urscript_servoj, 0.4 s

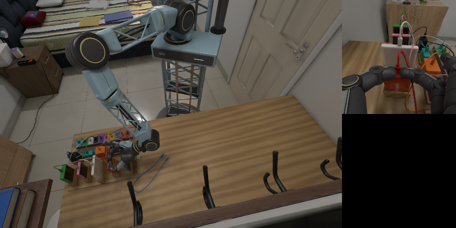R joints 25 78 29 108 46 -87 74, 722 -196 166, 47 -77 -43, -86 -51 -2, 5, tips 0 -17 159, 30 94 177, 0 11 162, -30 94 177. Torso joints 730. Camera 904 253 1016, -54 -21 -81, -31 95 -4
servoj([0.4277, 1.3666, 0.4996, 1.8872, 0.8045, -1.5233, 1.2865])
rq_move(246)
set_thumb([0.000, -0.017, 0.159])
set_index([0.030, 0.094, 0.177])
set_middle([0.000, 0.011, 0.162])
set_ring([-0.030, 0.094, 0.177])
set_torso([0.730])

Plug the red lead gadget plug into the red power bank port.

servoj([0.4279, 1.3668, 0.4987, 1.8871, 0.8034, -1.5235, 1.2873])
rq_move(219)
set_thumb([0.000, -0.026, 0.158])
set_index([0.030, 0.109, 0.168])
set_middle([0.000, 0.021, 0.161])
set_ring([-0.030, 0.109, 0.169])
